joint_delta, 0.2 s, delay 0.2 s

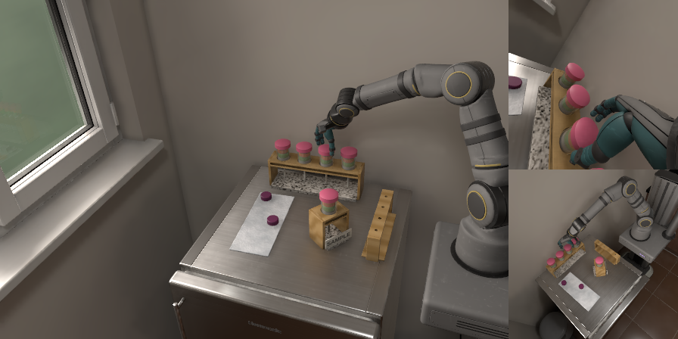R joints 54 27 33 96 -49 33 52, 518 -261 157, -1 0 -100, 71 -71 -1, 61, tips 13 2 105, 18 76 105, 3 76 105. Torso joints 574. Base. Camera 177 933 906, 37 -75 -55, -92 -39 -8

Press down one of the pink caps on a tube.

R499501497501497496502490t500505500i500495500m500495500 B500500500
